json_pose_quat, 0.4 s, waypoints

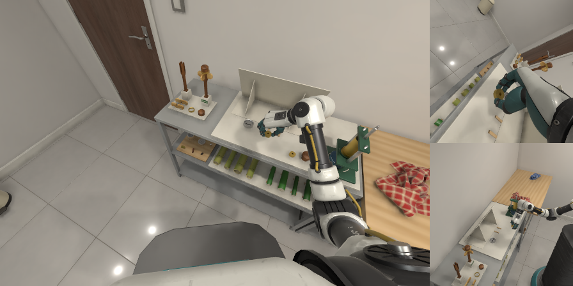R 502 -282 173, 22 -10 -97, 39 92 0, 21, tips 14 29 124, 23 64 126, 5 65 125, -10 43 56, -22 42 51. Base. Camera 70 -12 705, 60 -6 -80, -10 -99 0
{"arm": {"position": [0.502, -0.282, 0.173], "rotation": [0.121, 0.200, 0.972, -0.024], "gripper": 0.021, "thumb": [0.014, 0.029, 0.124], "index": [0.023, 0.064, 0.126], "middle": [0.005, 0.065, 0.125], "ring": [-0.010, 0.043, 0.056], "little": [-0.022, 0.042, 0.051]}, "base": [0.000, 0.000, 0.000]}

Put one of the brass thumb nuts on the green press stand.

{"arm": {"position": [0.501, -0.281, 0.174], "gripper": 0.005, "thumb": [0.017, 0.061, 0.111], "index": [0.021, 0.044, 0.119], "middle": [0.006, 0.050, 0.119], "ring": [-0.010, 0.043, 0.055]}, "base": [-0.047, -0.063, 0.073]}
